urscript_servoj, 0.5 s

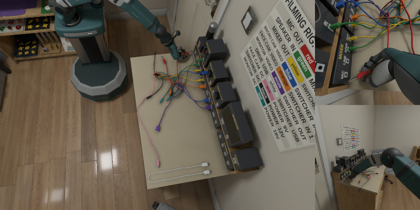R joints -64 53 75 12 106, 369 700 34, -24 83 -50, 79 -14 -60, 0, tips 10 39 123, 24 58 125, 7 45 63. Torso joints 506. Base. Camera 1085 371 996, -37 9 -92, 15 99 4
servoj([-1.1174, 0.9176, 1.3124, 0.2084, 1.8478])
rq_move(255)
set_thumb([0.010, 0.039, 0.123])
set_index([0.024, 0.058, 0.125])
set_middle([0.007, 0.045, 0.063])
set_torso([0.506])
set_base([0.000, 0.000, 0.0000])

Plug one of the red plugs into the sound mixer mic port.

servoj([-1.1179, 0.9218, 1.3070, 0.2060, 1.8460])
set_thumb([0.017, 0.060, 0.114])
set_index([0.020, 0.038, 0.116])
set_middle([0.007, 0.044, 0.063])
set_base([0.000, 0.000, -0.0002])
